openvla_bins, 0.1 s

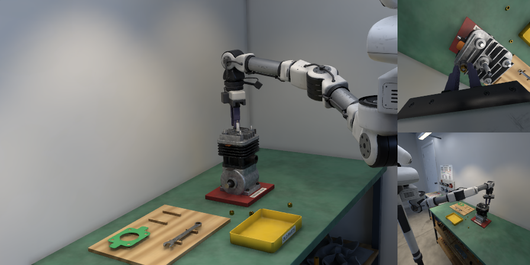R 130 -33 1855, 5 97 25, 22 24 -95, 20. Base. Camera 680, -6 -97 -25

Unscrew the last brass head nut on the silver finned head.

128 128 128 130 151 134 0 128 128 128
